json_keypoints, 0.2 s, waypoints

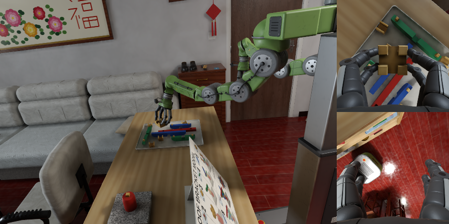R 633 41 251, 1 4 -100, 82 -58 -1, 126, tips 18 -74 147, 18 74 147, -18 74 147, -18 -74 147. L 488 646 126, -19 39 -90, 90 45 0, 55, tips 18 35 146, 18 -36 146, -18 -36 146, -18 35 146. Base. Camera -702 686 705, 91 -7 -40, -13 -99 -12
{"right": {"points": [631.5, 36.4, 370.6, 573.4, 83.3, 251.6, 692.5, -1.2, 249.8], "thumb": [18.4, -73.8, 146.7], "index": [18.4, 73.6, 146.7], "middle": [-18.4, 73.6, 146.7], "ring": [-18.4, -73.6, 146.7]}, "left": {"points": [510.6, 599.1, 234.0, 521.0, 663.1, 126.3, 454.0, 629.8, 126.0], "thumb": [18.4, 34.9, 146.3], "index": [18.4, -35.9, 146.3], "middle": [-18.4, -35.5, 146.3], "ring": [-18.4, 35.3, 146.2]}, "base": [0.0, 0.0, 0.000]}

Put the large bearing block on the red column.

{"right": {"points": [633.3, 35.6, 369.6, 574.8, 82.7, 250.8, 693.9, -1.9, 248.5]}, "left": {"points": [512.6, 598.6, 233.5, 516.1, 659.2, 125.7, 462.5, 632.6, 125.7], "thumb": [18.4, 23.2, 143.9], "index": [18.4, -18.1, 142.7], "middle": [-18.4, -18.5, 142.8], "ring": [-18.4, 18.4, 142.8]}, "base": [-35.7, 12.8, -0.021]}
